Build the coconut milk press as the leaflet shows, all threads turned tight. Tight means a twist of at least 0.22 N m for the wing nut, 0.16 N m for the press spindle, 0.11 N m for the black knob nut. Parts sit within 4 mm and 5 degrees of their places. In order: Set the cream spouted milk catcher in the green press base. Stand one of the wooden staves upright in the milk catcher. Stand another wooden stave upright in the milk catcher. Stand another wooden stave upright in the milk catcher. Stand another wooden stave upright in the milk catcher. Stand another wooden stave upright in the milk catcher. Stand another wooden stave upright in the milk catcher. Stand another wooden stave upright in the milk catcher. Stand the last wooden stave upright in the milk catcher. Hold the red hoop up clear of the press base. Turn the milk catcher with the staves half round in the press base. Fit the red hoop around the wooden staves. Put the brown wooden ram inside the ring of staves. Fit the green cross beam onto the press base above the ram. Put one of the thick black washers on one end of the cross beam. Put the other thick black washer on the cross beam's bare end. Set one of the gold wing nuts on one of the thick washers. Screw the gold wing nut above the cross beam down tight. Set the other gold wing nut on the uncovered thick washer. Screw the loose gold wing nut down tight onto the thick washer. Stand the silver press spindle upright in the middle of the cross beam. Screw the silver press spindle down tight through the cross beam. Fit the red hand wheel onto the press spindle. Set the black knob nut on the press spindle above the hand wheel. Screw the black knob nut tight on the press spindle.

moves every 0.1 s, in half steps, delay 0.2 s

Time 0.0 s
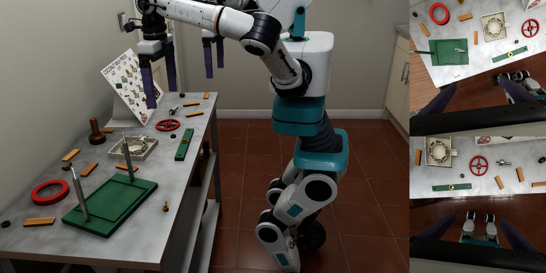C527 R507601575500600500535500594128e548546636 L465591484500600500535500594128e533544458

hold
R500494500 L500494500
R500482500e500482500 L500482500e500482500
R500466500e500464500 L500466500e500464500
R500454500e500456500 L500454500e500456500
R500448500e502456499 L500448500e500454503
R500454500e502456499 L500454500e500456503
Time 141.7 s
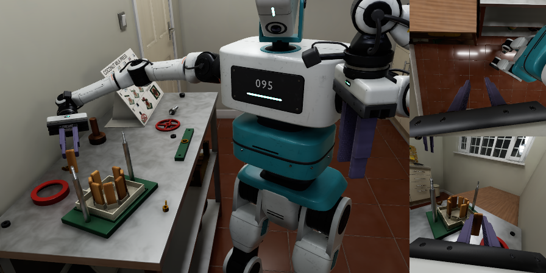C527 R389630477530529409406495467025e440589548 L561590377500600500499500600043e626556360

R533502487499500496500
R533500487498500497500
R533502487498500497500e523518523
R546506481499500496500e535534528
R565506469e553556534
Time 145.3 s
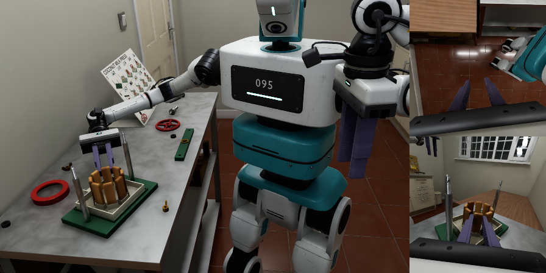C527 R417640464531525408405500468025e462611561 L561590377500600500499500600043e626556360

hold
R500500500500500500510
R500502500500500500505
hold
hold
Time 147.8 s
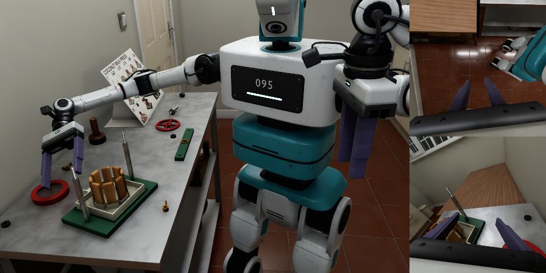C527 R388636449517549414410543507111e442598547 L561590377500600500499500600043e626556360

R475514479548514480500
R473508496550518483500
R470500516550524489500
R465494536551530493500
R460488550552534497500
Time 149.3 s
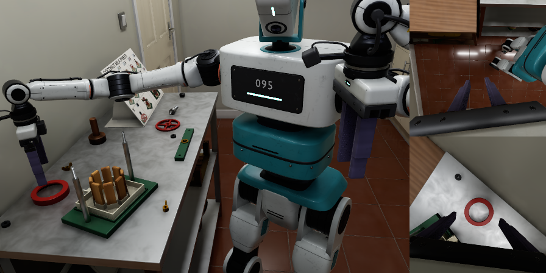C527 R365644472500600500464500593128e427589512 L561590377500600500499500600043e626556360

R500530500
R500518500
R500508500
hold
hold
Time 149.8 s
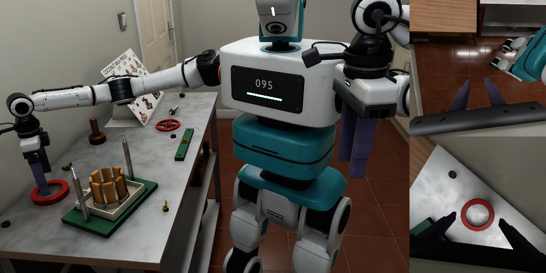C527 R365651472500600500464500593128e427592512 L561590377500600500499500600043e626556360

R500508500
R500518500
R502528499
R502536499
R500538500
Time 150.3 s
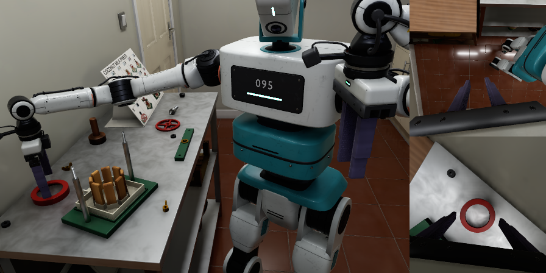C527 R365654472500600500464500593128e428593512 L561590377500600500499500600043e626556360

R499532498
R500520500
R500510500
R500504500
hold
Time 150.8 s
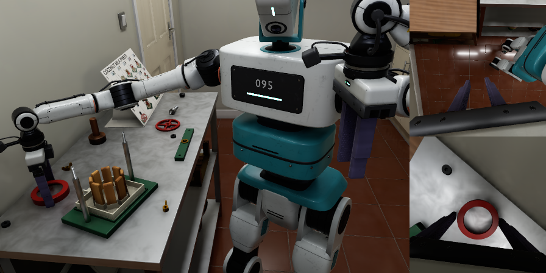C527 R365662472500600500464500593128e428596512 L561590377500600500499500600043e626556360

R500500500499500498477
hold
hold
hold
hold
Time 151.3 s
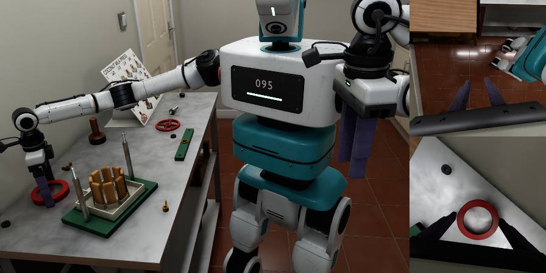C527 R365662472501600500464500593128e428596511 L561590377500600500499500600043e626556360

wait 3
R500494500
R503486500
R509470498500494503500
R516456495500484503500e498482527
R528440490500474500500
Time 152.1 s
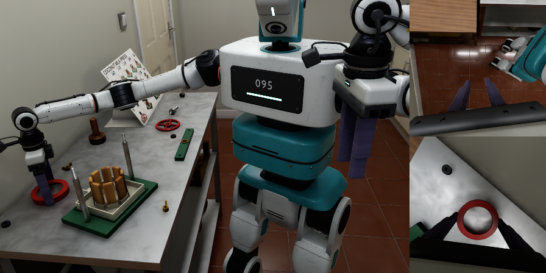C527 R365661472501600500464500593115e428596512 L561590377500600500499500600043e626556360

R541428488500468500500
R556420484500458500500
R569418481500448500500
R584424477500440500500
R594434474500436500500
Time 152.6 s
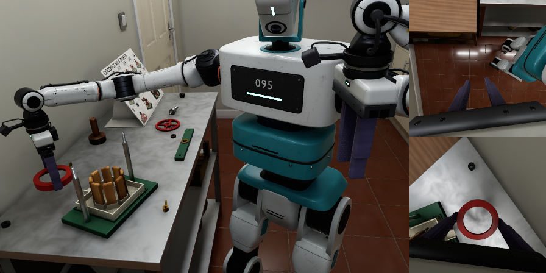C527 R376642468498600500436499577115e429590522 L561590378500600500499500600043e626556360

R602452470502434499500
R606470466503434498500e500484510
R601488466502442496500e499484506
R590498469502450496500
R574508471502458496500
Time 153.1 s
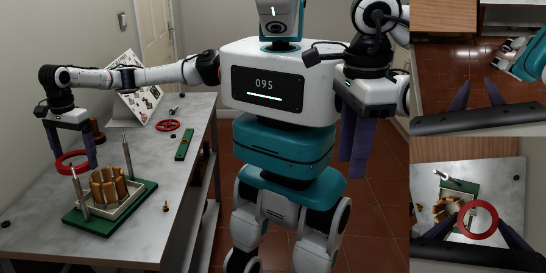C527 R403629461497600500404497526115e429586527 L561590377500600500499500600043e626555359

R558514477500468497500e498498494
R540512483500478497500e498490497
R525506490500486497500e499498498
R511504494499494498500
hold
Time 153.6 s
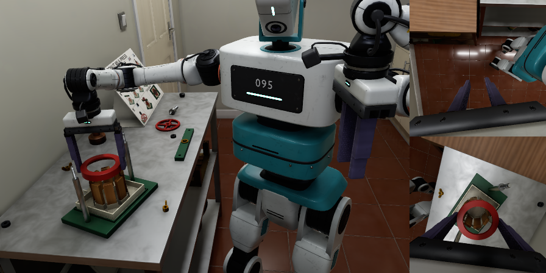C527 R420631455499600501400499495115e429586525 L561590377500600500499500600043e626555360

hold
R500498500
hold
R500504500
R500508500
R500510500
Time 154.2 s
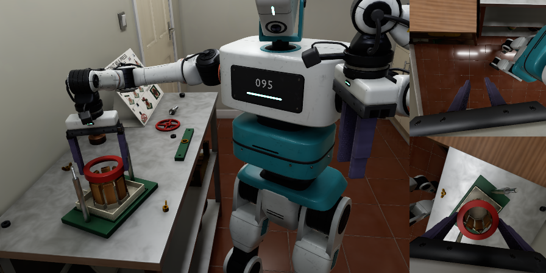C527 R420632454500600500400500493115e429586525 L561590377500600500499500600043e626555360

R500510500
R500510500
R500508500
R500508500
R500510500
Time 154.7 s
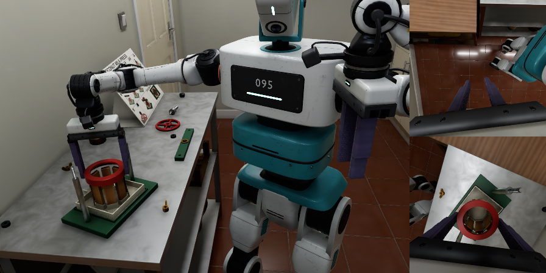C527 R420635454500600500400500494115e429587526 L561590377500600500499500600043e626555360

R500510500
R500510500
R500510500
R500510500
R500508500
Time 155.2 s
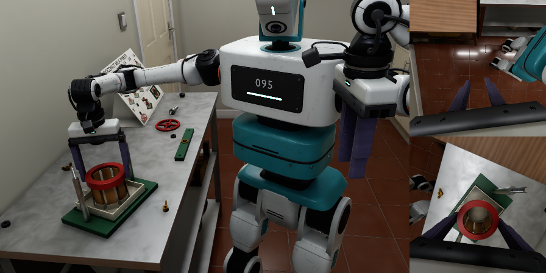C527 R420638454500600500400500494115e429588527 L561590377500600500499500600043e626555360

hold
R500504500500500500500
hold
R500500500
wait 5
R500496500 L491506502500498500500
R500492500 L480516503500494500505
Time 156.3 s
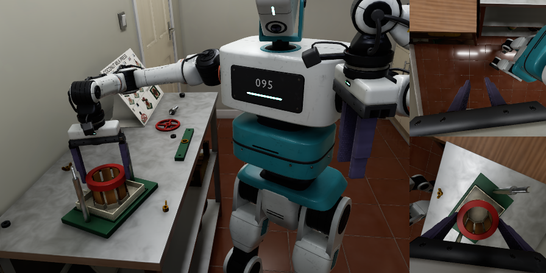C527 R420639454500600500400500494115e429588526 L561590377500600500499500600043e626555360

R500486500 L467526506502490499500
R500480500 L454532506502486499512
R503468500 L436538503500482500500
R505454503500498497500 L420544500500478500522
R509436508503498495500e494476489 L405548494500474500500
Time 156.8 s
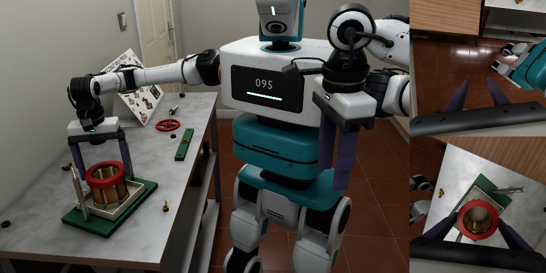C527 R421634454500600500400500494115e429587526 L550597379501600501488500599055e617555356

R513424510505498493500e493460491 L396548488500470500522
R516420510505496493500e493456488 L401540484500468500500
R518420513505496493500e494448492 L409530483500470503500
R527422514505496493500e500432500 L409524483498468504514e465500497
R540422514505496493500e506422508 L401524479497462502500e421498510
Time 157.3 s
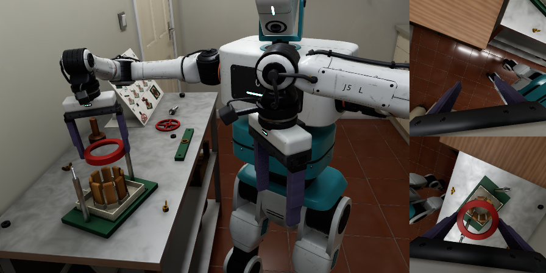C527 R424614457506600504401506490115e427576523 L524609375502600501462499592098e593554353

R552420514502496493500e512422508 L392522474497458500508e404502515
R567428513502494496500e512434508 L385522474498454501500e402504522
R580442510500492500500e512452506 L386522473498452504500e403504529
R585458507497494502500e508468504 L398520474498454504500
R581472505494496505500e507478502 L410520477497460502500
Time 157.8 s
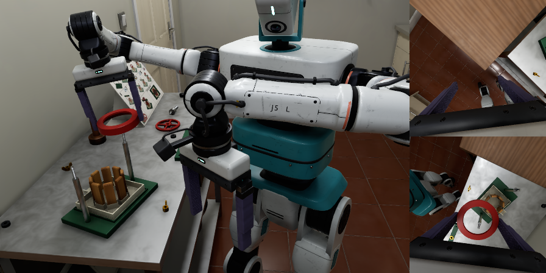C527 R438596461509599507401510486115e429560525 L497615370502600501431500572120e573554357

R569482504493496508500 L428516483497468502500
R558488502493498508500 L446514487500476503500
R543490499492498506500 L466512489500484503500
R524494498494498505500 L481510495498492501500
R512496498497500502500 L490504497498496501500
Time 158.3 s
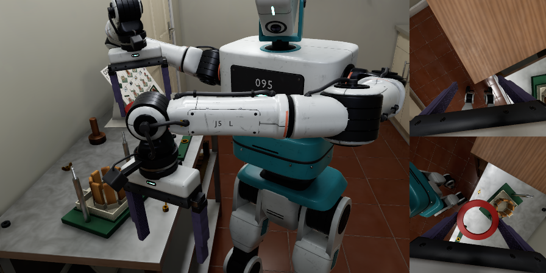C527 R458590462501600502402502482115e431553525 L477620365501600501411500546120e551558367

hold
hold
hold
B500500499
B500500493
